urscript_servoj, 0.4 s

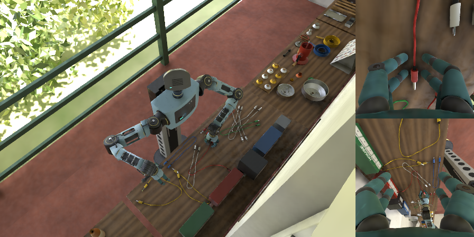R joints 87 111 -68 122 116 -99 -155, 297 -409 1137, 5 27 -96, -99 17 0, 88, tips 19 -52 131, 19 52 131, -19 52 131, -19 -52 131. L joints 49 42 -93 122 47 -79 98, 291 93 816, 1 -5 -100, -97 -24 0, 25, tips 19 21 131, 19 -21 131, -19 -21 131, -19 21 131. Torso joints 761. Base. Camera 775 -660 2594, -40 35 -85, 71 70 -5
servoj([1.5161, 1.9456, -1.1889, 2.1291, 2.0226, -1.7284, -2.7032]) # right
rq_move(54) # right
set_thumb([0.019, -0.052, 0.131]) # right
set_index([0.019, 0.052, 0.131]) # right
set_middle([-0.019, 0.052, 0.131]) # right
set_ring([-0.019, -0.052, 0.131]) # right
servoj([0.8486, 0.7332, -1.6241, 2.1269, 0.8153, -1.3715, 1.7147]) # left
rq_move(198) # left
set_thumb([0.019, 0.021, 0.131]) # left
set_index([0.019, -0.021, 0.131]) # left
set_middle([-0.019, -0.021, 0.131]) # left
set_ring([-0.019, 0.021, 0.131]) # left
set_torso([0.761])
set_base([0.000, 0.000, 0.0000])

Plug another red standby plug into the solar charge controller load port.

servoj([1.5155, 1.9426, -1.1883, 2.1270, 2.0222, -1.7292, -2.7021]) # right
set_index([0.019, 0.053, 0.131]) # right
set_ring([-0.019, -0.053, 0.131]) # right
servoj([0.8472, 0.7334, -1.6247, 2.1235, 0.8142, -1.3673, 1.7130]) # left
rq_move(224) # left
set_thumb([0.019, 0.015, 0.131]) # left
set_index([0.019, -0.014, 0.131]) # left
set_middle([-0.019, -0.015, 0.131]) # left
set_ring([-0.019, 0.015, 0.131]) # left
